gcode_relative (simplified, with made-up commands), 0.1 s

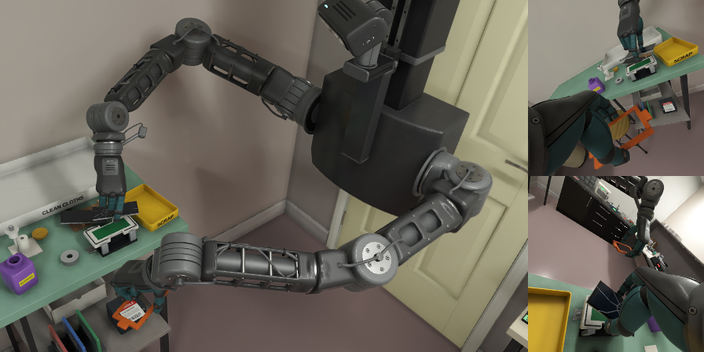R 568 -335 84, 12 -4 -99, 48 88 2, 23, tips 15 20 124, 16 73 125, 6 44 65, -10 42 57. L 669 -85 77, 0 0 -100, -31 95 0, 54, tips 15 -11 124, 23 -80 125, 6 -80 125, -10 -43 56. Base. Camera 1001 468 907, -61 -50 -62, -69 72 9

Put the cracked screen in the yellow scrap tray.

T1 G91 G1 X-11.1 Y-3.0 Z-0.2 A0.6 B0.4 C-6.0 S8.2
T1 M100 (middle) 0.0 1.0 -1.5
T1 M100 (ring) 0.0 1.2 -1.6
T2 G91 G1 X0.0 Y0.0 Z0.0 A0.0 B0.0 C0.0 S38.9
